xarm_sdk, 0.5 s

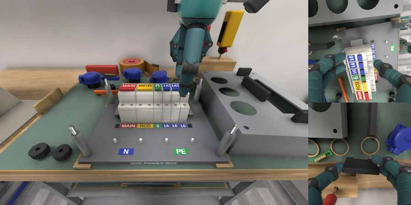R 606 -119 95, 0 0 -100, -2 100 0, 58, tips 0 -39 145, 12 30 146, -12 43 147. L 402 -59 117, 4 1 -100, -98 21 -4, 52, tips 0 35 145, 12 -34 147, -12 -34 147. Base. Head 0 37. Camera 195 0 215, 80 0 -60, 0 -100 0
right.set_servo_cartesian([606.1, -118.7, 95.2, -179.9, 0.2, -179.0])
right.set_gripper_position(391)
right.move_thumb(0.0, -38.7, 145.1)
right.move_index(11.5, 30.2, 145.5)
right.move_middle(-11.5, 42.7, 146.8)
left.set_servo_cartesian([402.4, -59.3, 116.9, -178.0, 1.1, -102.3])
left.set_gripper_position(350)
left.move_thumb(0.0, 35.1, 145.4)
left.move_index(11.5, -33.5, 146.7)
left.move_middle(-11.5, -34.4, 147.0)
base.move(0.0, 0.0, 0.0)
head.move(-0.1, 37.1)

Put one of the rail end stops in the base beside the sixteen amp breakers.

right.set_servo_cartesian([535.6, -108.6, 157.9, -179.7, 0.0, -143.3])
right.set_gripper_position(292)
right.move_thumb(0.0, -29.6, 143.7)
right.move_index(11.5, 29.8, 145.5)
right.move_middle(-11.5, 28.3, 145.8)
left.set_servo_cartesian([359.3, 28.4, 138.8, -178.1, 1.1, -102.2])
left.set_gripper_position(352)
left.move_thumb(0.0, 34.6, 145.6)
left.move_index(11.5, -33.8, 146.8)
left.move_middle(-11.5, -34.5, 146.9)
base.move(-0.3, -0.2, 0.0)
head.move(-0.1, 37.0)
